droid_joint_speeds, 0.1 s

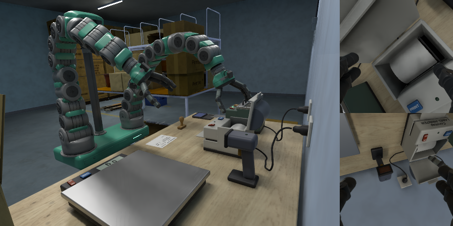R joints 11 -1 -1 28 44 14 -125, 611 -174 283, 66 32 -68, -12 94 32, 116, tips 0 -67 145, 12 66 147, -12 66 147. L joints -8 13 -4 11 -1 22 56, 812 66 216, 49 1 -87, -65 -66 -37, 105, tips 0 62 146, 12 -60 146, -12 -60 147. Camera 1009 -758 398, -53 81 -25, 85 53 -5

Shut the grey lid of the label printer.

[0.00, 0.00, 0.00, 0.00, 0.00, 0.00, 0.00, 0.08, 0.000, 0.000, 0.000, 0.000, 0.000, 0.000, 0.000, 0.000, 0.000, -0.06, 0.00, 0.07, -0.02, -0.03, -0.02, -1.27, 0.17, 0.000, 0.000, 0.000, 0.000, 0.000, 0.000, 0.000, 0.000, 0.000]
